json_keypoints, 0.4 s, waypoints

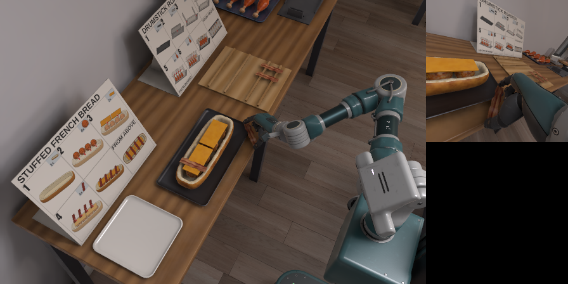R 492 -306 23, 39 10 -92, 72 -65 24, 58, tips 13 -2 124, 15 98 126, 7 44 64, -10 41 57, -21 40 52. Base. Camera 227 545 1212, 25 -52 -82, -88 -47 3
{"arm": {"points": [444.7, -317.9, 132.9, 463.7, -280.8, 13.9, 519.4, -331.5, 32.2], "thumb": [13.2, -1.7, 124.3], "index": [15.2, 97.9, 126.0], "middle": [6.7, 43.7, 64.2], "ring": [-9.7, 40.7, 57.1], "little": [-21.3, 40.4, 52.0]}, "base": [0.0, 0.0, 0.000]}

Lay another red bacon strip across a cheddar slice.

{"arm": {"points": [478.9, -310.3, 182.8, 494.5, -275.8, 64.7, 544.1, -311.9, 77.4], "thumb": [16.3, 10.8, 125.5], "index": [14.2, 89.0, 127.9], "middle": [6.7, 44.7, 62.7], "ring": [-10.6, 42.2, 55.7], "little": [-21.3, 41.3, 51.3]}, "base": [0.1, 0.0, 0.000]}
